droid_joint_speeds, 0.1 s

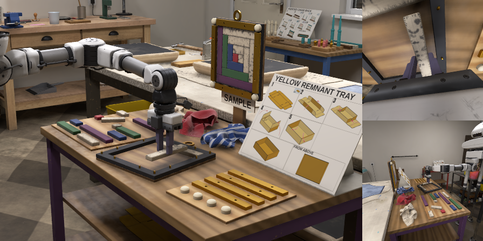R joints -11 93 97 95 88 83 84, 669 -320 63, -1 0 -100, 20 -98 0, 31. Torso joints 635. Base. Camera -234 -1726 642, 54 79 -28, 83 -57 0

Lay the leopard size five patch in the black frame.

[0.13, -0.04, 0.05, -0.25, 0.05, -0.04, 0.11, 1.00, 0.000, 0.000, 0.000, 0.00]
